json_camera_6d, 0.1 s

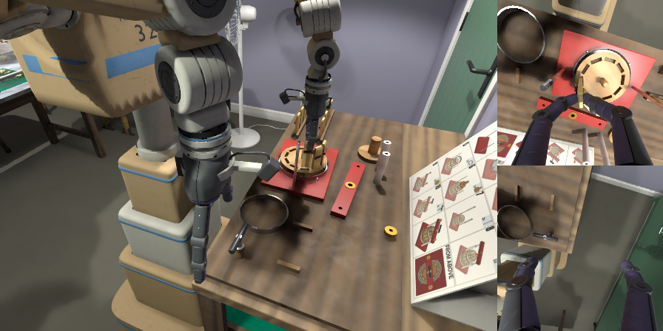R -50 94 441, 0 79 61, -19 60 -77, 126, tips 0 -75 146, 0 74 147. L 161 -60 788, 0 80 60, 8 -60 80, 2, tips 0 10 145, 0 -9 146. Base. Camera 1394, 0 -79 -61
{"right": {"position": [-0.050, 0.094, 0.441], "rotation": [0.982, 0.117, -0.151, -0.191, 0.603, -0.775], "gripper": 0.126, "thumb": [0.000, -0.075, 0.146], "index": [0.000, 0.074, 0.147]}, "left": {"position": [0.161, -0.060, 0.788], "rotation": [-0.997, -0.049, 0.060, 0.078, -0.598, 0.798], "gripper": 0.002, "thumb": [0.000, 0.010, 0.145], "index": [0.000, -0.009, 0.146]}, "base": [0.000, 0.000, 0.000]}

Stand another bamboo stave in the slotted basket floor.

{"right": {"position": [-0.050, 0.095, 0.441], "rotation": [0.982, 0.117, -0.150, -0.191, 0.602, -0.775], "gripper": 0.126, "thumb": [0.000, -0.075, 0.146], "index": [0.000, 0.074, 0.147]}, "left": {"position": [0.161, -0.060, 0.789], "rotation": [-0.997, -0.047, 0.064, 0.080, -0.596, 0.799], "gripper": 0.000, "thumb": [0.000, -0.007, 0.136], "index": [0.000, 0.017, 0.131]}, "base": [0.000, 0.000, 0.000]}
